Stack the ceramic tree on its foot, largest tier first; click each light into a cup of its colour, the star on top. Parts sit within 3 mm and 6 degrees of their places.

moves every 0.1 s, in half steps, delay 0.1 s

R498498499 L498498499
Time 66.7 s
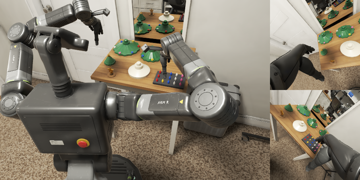C544 R528638430500600500506500600096t515488623i521606624m504606625r487607622l472604602e545591330 L445621484500600500494500400096t515512623i521394624m504394625r487393622l472396602e368595448

B502497495
B508489482
B515479465
B521468449
B526461438
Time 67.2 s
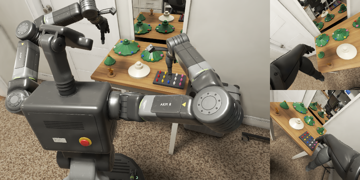C544 R537637427501600500513500599096t515488623i521606624m504606625r487607622l472604602e547591327 L458620485500600500487500401096t515512623i521394624m504394625r487393622l472396602e377595454

B528457432
B528456430
B526459435
B523465443
B518474457
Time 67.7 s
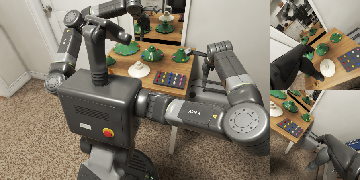C544 R576639411500600500536500593096t515488623i521606624m504606625r487607622l472604602e559591311 L513621487499600500464500407096t515512623i521394624m504394625r487393622l472396602e423595475

B510485475
hold
hold
hold
hold
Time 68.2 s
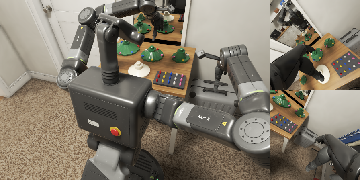C544 R583638405500600500541500591096t515488623i521606624m504606625r487607622l472604602e562590305 L525620484500600500459500409096t515512623i521394624m504394625r487393622l472396602e440595480

R506502501
hold
hold
hold
L496498500
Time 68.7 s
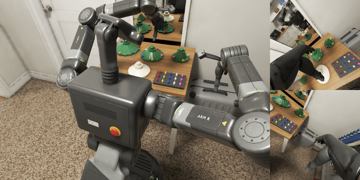C544 R584638405500600500542500591096t515488623i521606624m504606625r487607622l472604602e563591305 L526621484500600500459500409096t515512623i521394624m504394625r487393622l472396602e441595479

hold
R500498500 Li501500500r500516501l500505502
Li502500500m501500500r500544493l502529507
Li502500500m502500500r502562465l506558491
Lr503548448l507559463
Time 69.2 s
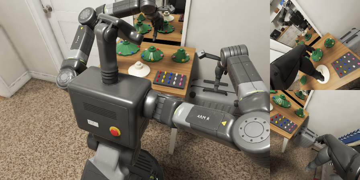C544 R584638405500600500542500591096t515488623i521606624m504606625r487607622l472604602e563591305 L526621484500600500459500409096t515512623i522395624m505394625r487425619l473414608e441595479

Lr502520457l505533455
Lr501504480l501507468
Lr500501496l500499489
L497498501t500499500i501505501m500502500r500501495l500500495
L490504513t500493501i501510501m500507500
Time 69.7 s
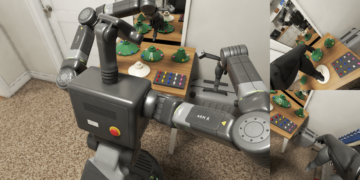C544 R584638405500600500542500591096t515488623i521606624m504606625r487607622l472604602e563591305 L526621484500600500459500409096t515512623i523396625m506394625r490460569l479461562e441595479

L481510528t500489501i500514501m500512500
L469520549500498500500t500486501i500512500m500512500
L462528566500496500500t500487500i500511500m500512500
L454536580500496500500t500488500i500511500m500512500
L448538586500496500500t500493500i500505500m500511500
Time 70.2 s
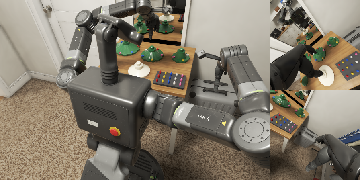C544 R584638405500600500542500591096t515488623i521606624m504606625r487607622l472604602e563591305 L518627498500600500460500408065t515494624i524415626m506412625r490460566l478461560e432600484

L445540591500494500500t500494500i500504500m500505500e445534519
L444542593500494500500t500498500i500501500m501500500e447528516
L445542595501494498500t500488499i500507499m500504499r500499499l501500498
L446540594501494498500t500498500i500501500m500502500r500499500l501500499
L444540593500494500500t500492500i500504500m500506500r500500499
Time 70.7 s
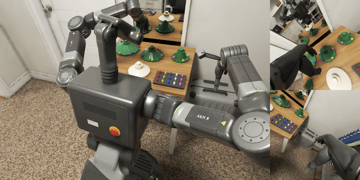C544 R584638405500600500542500591096t515488623i521606624m504606625r487607622l472604602e562591305 L506636519500600500464500407049t515484624i524422625m506419625r490460565l479461559e422607487

L445540591500494500500t500504500i500497500m500500501r500500501l500500501
L446542594500494500500t500503500i500498500m500499500
L446540594501494498500m500498500
L445540591503494499500e482522503
L444540593502494501500e487522502
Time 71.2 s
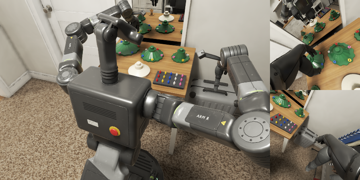C544 R584638405500600500542500591096t515488623i521606624m504606625r487607622l472604602e563591305 L492647543500600499469500405052t515486624i524420625m506420625r490460566l479461560e414616489

L447540592500494500500e499520502
L447544592500494500500
L450542587503494499500
L451552580
L464550562501496498500
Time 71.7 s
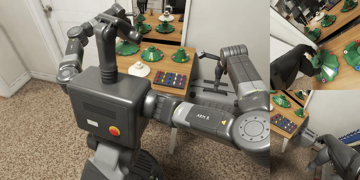C544 R584638405500600500542500591096t515488623i521606624m504606625r487607622l472604602e563590305 L479659567500600499474499403052t515486624i524420625m506420625r490460566l479461560e415622490

L475550543
L488540521
L493532508
L497516501
L498506499
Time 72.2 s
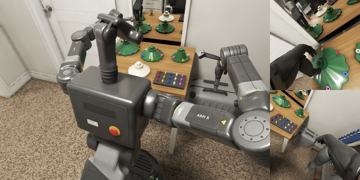C544 R584638405500600500542500591096t515488623i521606624m504606625r487607622l472604602e563590305 L474670575500600499475500403052t515486624i524420625m506420625r490460566l479461560e418628491

L498498499
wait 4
L497494498
hold
hold
hold
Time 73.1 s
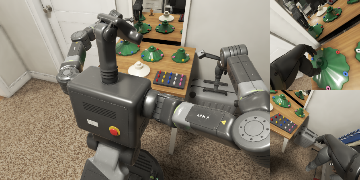C544 R584638405500600500542500591096t515488623i521606624m504606625r487607622l472604602e563590305 L474670575500600500475500403052t515486624i524420625m506420625r490460566l479461560e417629491

L499510497t500495500i500505500m500504500
L499522497502500501500t500489500i500510500m500510500
L499530497t500488500i500512500m500512500
L498526499t500489500i500512500m500512500
L498520499t500491500i500505500m500505500
L498510499t500501500i500505500m500505500
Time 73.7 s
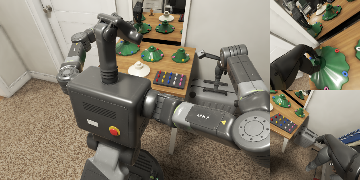C544 R584638405500600500542500591096t515488623i521606624m504606625r487607622l472604602e563590305 L474676575500600500475500403028t515475624i524432625m506432625r490460566l479461560e417631491

Lt501494498i499504499m500503499l500500499
L498504499t502478493i498511497m500511496r500500497l500500498
Lt504464485i497518493m499516492l501500497
Lt505462482i497519492m499518491r500500497
Lt505461482i497520492m499519491r500500497l501499497
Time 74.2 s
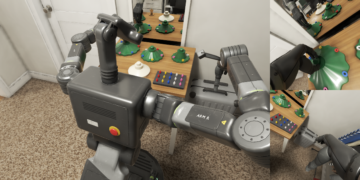C544 R584638405500600500542500591096t515488623i521606624m504606625r487607622l472604602e563590305 L474677574500600501475501403022t515472624i523436625m506435625r490460564l479461558e416632491

L498500499r500500497
L497492501t505463483i498520493r500500497l500500498
L498484499t505466485i498518494m500517493r500500497l500500498
L500468496t504468487i498517494m500516493l500500498e497478501
L504448486500502500500t503470489i498516495m500515494r500499497l500499498
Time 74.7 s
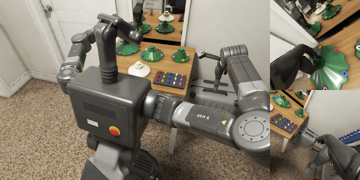C544 R584638405500600500542500591096t515488623i521606624m504606625r487607622l472604602e563590305 L474677574499600500475500403021t515472624i524435625m505435625r490460559l479460554e416631491

L508434466500506500500t502473490i498515495m500514494l500499498
L515428442501510498500t502475491i498514496m500513495
L522436422501514498500t502476492i498513496m500512495r500499499l500499499
L527446409500516500500t502478492i498512496l500499499
L530460400499518502500t502478493m500511495r499499499
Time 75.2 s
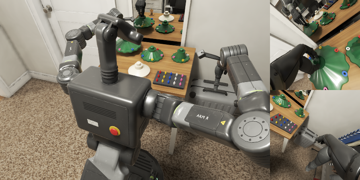C544 R583638405500600500542500591096t515488623i521606624m504606625r487607622l472604602e562591305 L477664564500600501469501405022t515472624i524435626m506435625r490459557l478459552e409625490

L530464397498518499500t502479493r499499499e466484492
L531468395498520499500i498511496e470484492
L532468393498520499500m500511496r500499499e479482492
L532472393499522502500t502477493e487486495
L532474393500522500500t502475492i498513496m499512495e493486496
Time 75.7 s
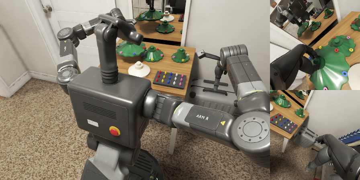C544 R584638405500600500542500591096t515488623i521606624m504606625r487607622l472604602e562591305 L485656538500600501454500411022t515472624i524435625m506435625r490458556l478458551e401622488

L532482393497520501500e497492498
L531482395498518499500e501488498
L529488399498516499500t502476492e509490501
L526494411500512500500e515488502
L522500430500508500500t501477492i498512496
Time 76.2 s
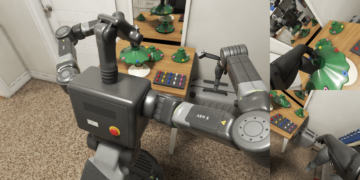C544 R584638405500600500542500591096t515488623i521606624m504606625r487607622l472604602e563591305 L493653511500600501440500420022t515472624i524435625m505435625r490457556l478458551e400619488

L514508448497506501500
L506514469498504499500
L502514485
L500508496
hold
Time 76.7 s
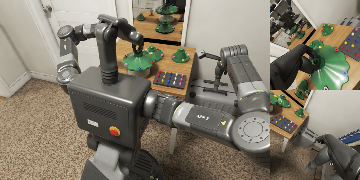C544 R584638405500600500542500591096t515488623i521606624m504606625r487607622l472604602e563591305 L497656499500600500436500423022t515472624i524435625m505435625r490457556l478458551e403620488

L498494499
hold
hold
hold
hold
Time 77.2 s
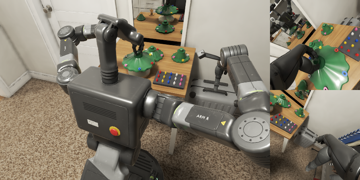C544 R584638405500600500542500591096t515488623i521606624m504606625r487607622l472604602e563591305 L497657499500600500436500423022t515472624i524435625m505435625r490457556l478458551e403620488

L498498499
L497500498502500501500
L497502498
L497502498
L498506499
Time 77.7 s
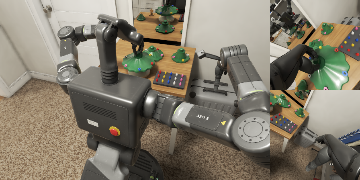C544 R584638405500600500542500591096t515488623i521606624m504606625r487607622l472604602e563591305 L497657499499600501436500423022t515472624i524435625m505435625r490457556l478458551e403620488

L498510499
L498512499
L498510499
L498506499
L497502501
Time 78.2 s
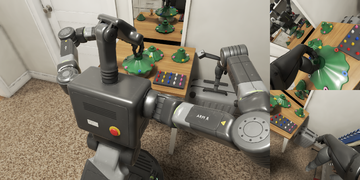C544 R584638405500600500542500591096t515488623i521606624m504606625r487607622l472604602e563591305 L497661499499600501436500423022t515472624i524435625m505435625r490457556l478458551e403622489

hold
L498496499
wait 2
L498498499t501489497i499506498m500506498
Lt501500500i500501500m500501500
L498496499t500501500i500499500m500499500
Lt500501500i500498500m500498500
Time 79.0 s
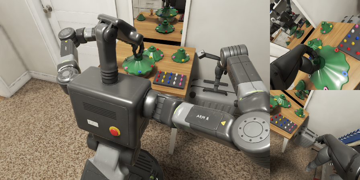C544 R584638405500600500542500591096t515488623i521606624m504606625r487607622l472604602e563591305 L497662499499600501436501423025t515474624i524434626m505434626r490457556l478458551e403622489

Lt500501500i500498500m500498500
L497496501t500502500i500497500m500497500
L497486501t500508500i500492500m500492500r500501504l500501503
L499476502t500512500i500487500m500487500r500501503
L501466503m501490500r500502507l501502506
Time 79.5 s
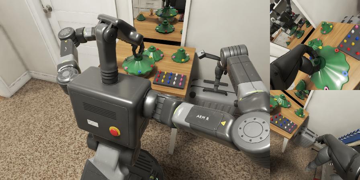C544 R584638405500600500542500591096t515488623i521606624m504606625r487607622l472604602e563591305 L497660499500600501436501423036t515479624i524428626m505428626r490458558l478459552e403622489

L503464506i500494500r500501504l500501503
L513470526t500502500l500500503e512482500
L523478544500498500500r500500502l500500502
L535494567500496500500r500500502
L545508579500494500500r500500502
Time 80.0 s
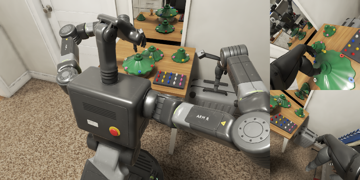C544 R584638405500600500542500591096t515488623i521606624m504606625r487607622l472604602e563591305 L501653506499600501436500423052t515487624i524420626m506420626r490459563l478460558e406618489

L547518590498494499500r500500502l501500501
L548520593501494498500e563512506
L548522593501492498500e565510503
L549524591501492498500l500501501e572512500
L546530584501494498500e577516498
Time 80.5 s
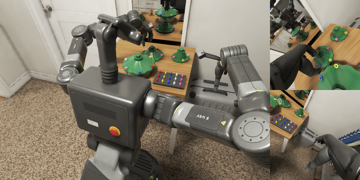C544 R584638405500600500542500591096t515488623i521606624m504606625r487607622l472604602e563591305 L514658529499600500441499419052t515487624i524420626m506420626r490459565l479460559e421621490

L541536577503496499500
L530540556503496499500
L519542539
L508536518501498498500
L500526507
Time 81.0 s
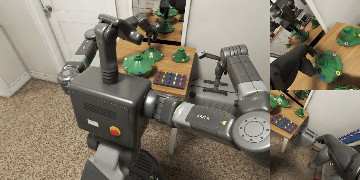C544 R584638405500600500542500591096t515488623i521606624m504606625r487607622l472604602e563591305 L522669544499600500444499417052t515487624i524420626m506420626r490459566l478461560e438627489

L499514502
hold
hold
hold
L497510498t500494500i500506500m500506500
L497522498t500489500i500512500m500512500
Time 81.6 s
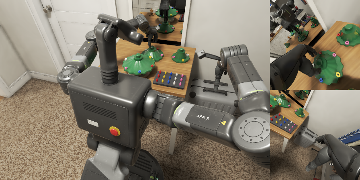C544 R584638405500600500542500591096t515488623i521606624m504606625r487607622l472604602e563591305 L523671545500600500444500417052t515487624i524420626m506420626r490459566l478461560e438628489

L497528498t500488500i500512500m500513500
L497524498t500489500i500513500m500512500
L497518498t500490500i500506500m500506500
L498512499t500496500i500505500m500501500
L498506499t501493498i499505499m500505498
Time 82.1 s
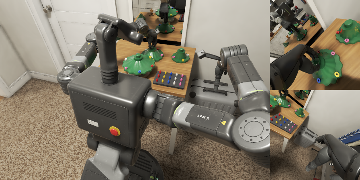C544 R584638405500600500542500591096t515488623i521606624m504606625r487607622l472604602e563591305 L522677544500600500444500417025t515474625i524435626m506434626r490459566l478461560e437631490

Lt502479493i498512496m499512495r500500498l501499498
Lt504469487i497516493m499517492r500500497
Lt503472490i497514495m499515494l501499497
Lt504472490i497515496m500516494r500500497
L496498500t504470488i498516495m500517493r500500497l501500498
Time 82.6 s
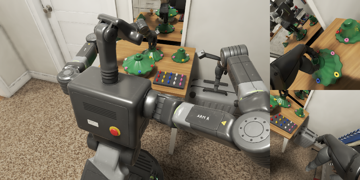C544 R584638405500600500542500591096t515488623i521606624m504606625r487607622l472604602e563591305 L523677544500600500444500417021t514472624i524437625m506435625r490459563l479460557e438632489

L496492500t504471489i498516495m500516493l500500498
L497484498t503474491i498514495m499515494r500500497l500500498
L498466499500502500500t502477493i497512496m499513495l500500498
L498446496501504498500t502480494i497511497m499512496r500499497l500499498e500470500
L495424493501508498500t502481495i498510497m499511496l500499498e496460500
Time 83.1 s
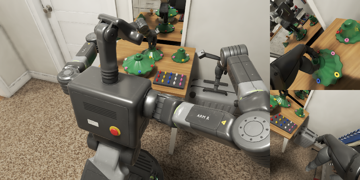C544 R584638405500600500541500591096t515488623i521606624m504606625r487607622l472604602e562591305 L522674545500600500443500418022t515473624i525437626m507435626r490460559l479460554e437629489

L490406485500512500500t502483495i498509497m499510496r500499498l500499498e489456498
L484398475500518500500t501484495i498508497m499509496r500499498e484456500
L479396465500522500500t501485496i498507498m500508497l500499499e470456499
L470406452500524500500r499499499e454464499
L463424437500524500500t501480494i499509497m500510496e446472501
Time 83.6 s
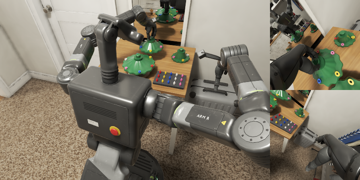C544 R584638405500600500542500591096t515488623i521606624m504606625r487607622l472604602e562591305 L519651539500600500432500427023t515474624i524436626m506436626r490458556l478458551e430619490

L454438423500526500500i499510497e433480500
L449450413500526500500r500499500e427488499
L445464408497526501500e428494497
L446474406497524501500e430494494
L446482409497522501500
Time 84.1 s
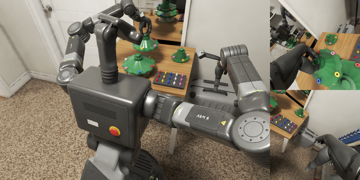C544 R584638405500600500542500591096t515488623i521606624m504606625r487607622l472604602e563591305 L509639520500600501419501442022t515474624i525437626m506436626r490457556l478458551e416616489

L451488416498518499500
L461498431498512499500
L471508451497508501500
L482514471
L490516485
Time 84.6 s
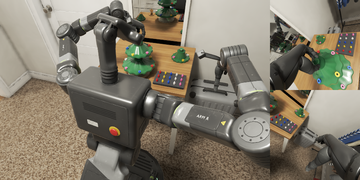C544 R583638405500600500542500591096t515488623i521606624m504606625r487607622l472604602e563591305 L498638501500600501411501454022t515474624i525437626m506436626r490457556l478458551e402617488

L497508494500500500500
hold
L498496499
hold
hold
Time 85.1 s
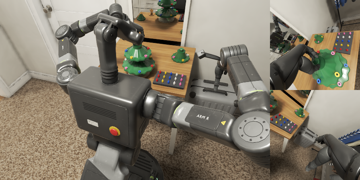C544 R584638405500600500542500591096t515488623i521606624m504606625r487607622l472604602e563591305 L497641499500600500411500454022t515474624i525437626m506436626r490457556l478458551e401618488

hold
hold
L500500500503500499500
L500502500
L500506500503500499500
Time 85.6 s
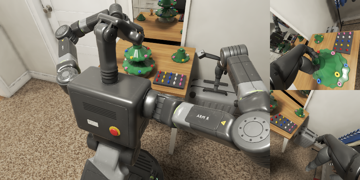C544 R584638405500600500542500591096t515488623i521606624m504606625r487607622l472604602e563591305 L497641499500600501411501454022t515474624i525437626m506436626r490457556l478458551e401618488

L498508499
L498512499
L498512499
L498512499
L498510499
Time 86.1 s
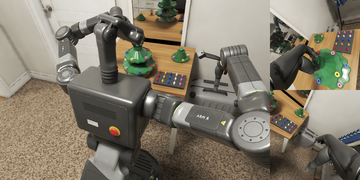C544 R584638405500600500542500591096t515488623i521606624m504606625r487607622l472604602e563591305 L497644499500600502411501454022t515474624i525437626m506436626r490457556l478458551e400620488

L498508499
L497504501
L497500501
hold
hold
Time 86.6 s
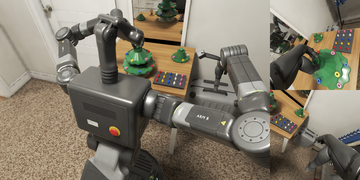C544 R584638405500600500542500591096t515488623i521606624m504606625r487607622l472604602e563591305 L497647500500600502411501454022t515473624i525437626m506436626r490457556l478458551e400621488

hold
Ri501500500r500492501l500499501
Ri502500500m501500500r500462496l502480507
Rm502500500r502437471l505448498
Ri502500500m502500500r502446450l507437471
Rr502473451l505458452
Rr501495472
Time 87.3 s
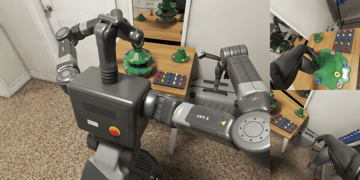C544 R584638405500600500542500591096t515488623i523605624m506606625r489541584l478543589e563591305 L497647500500600502411501454022t515473624i525437626m506436626r490457556l478458551e400621488

Rl500500482
hold
Rr500500499l501500498
R502496501502500501500
R507494504503500502500
R513494510506502501500l500501499e518516501
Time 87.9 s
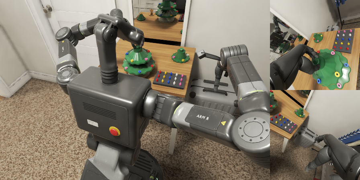C544 R584638405500600500542500591096t515488623i524605624m506606625r490540567l479538560e563591305 L497647500500600502411501454022t515473624i525437626m506436626r490457556l478458551e400621488

R520492514508502502500e526524503
R528490516510502503500e530530504
R535488520511502504500e535536507
R539488525513502505500e541542510 Le497494498
R546490529515504506500e548548514
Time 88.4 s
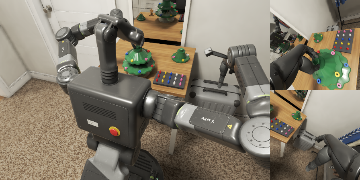C544 R591636410496600509543493590096t515488623i524605624m506606625r490540566l479539559e572599307 L497647500500600502411501454022t515473624i525437626m506436626r490457556l478458551e400621488

R551494532517504507500e551552520
R555498536516504509500e554556527
R558502543515504511500e556562535
R559506550515504511500e557566542
R558512556515504511500e557568554
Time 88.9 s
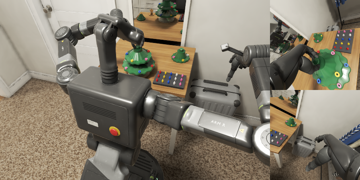C544 R603635418489597521547486587096t515488623i524605624m506606625r490540566l479539559e583611312 L497647500500600502411501454022t515473624i525437626m506436626r490457556l478458551e400620488

R555518564514504512500e555568562
R552526574511504513500e552562574
R546532584506504513500
R538536591505502512500
R529538602503502511500e537552600 Li497510497
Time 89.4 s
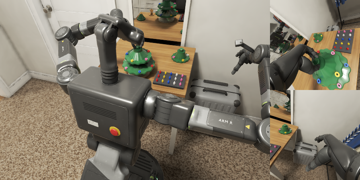C544 R617641436479593531551483584096t515488623i524605624m506606625r490540566l479539559e597628329 L497647500500600502411501454022t515474624i525437626m506436626r490457556l478458551e400620488

R516542608501500510500
R503540615498500508500
R491546620494498506500
R479540624494498503500e503524627
R466536623492496502500e492512625
